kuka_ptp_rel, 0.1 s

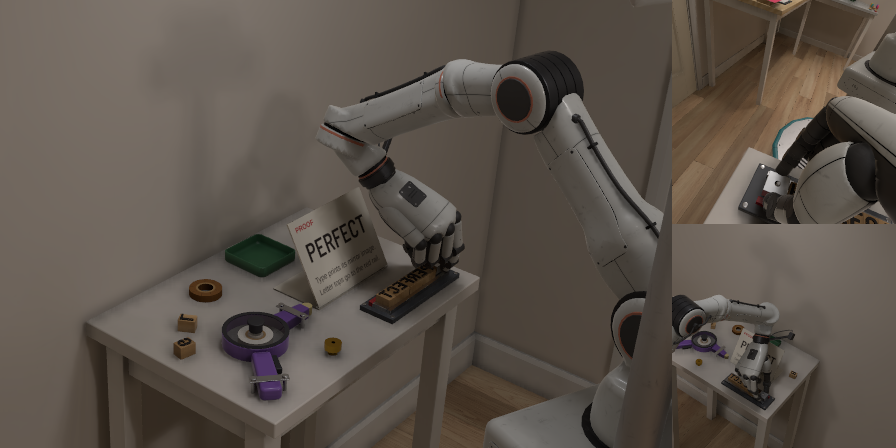R joints -12 41 81 -60 114 144, 596 -13 41, 13 -31 -94, -92 -39 0, 11, tips 22 44 176, 22 88 178, 10 64 89, -14 61 79, -31 59 72. Torso joints 418. Camera -776 1040 993, 76 -47 -46, -50 -87 6

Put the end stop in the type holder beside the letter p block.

PTP_REL {A1 0.01, A2 0.28, A3 -0.19, A4 0.07, A5 -0.14, A6 0.10}
GRIP(0.0)
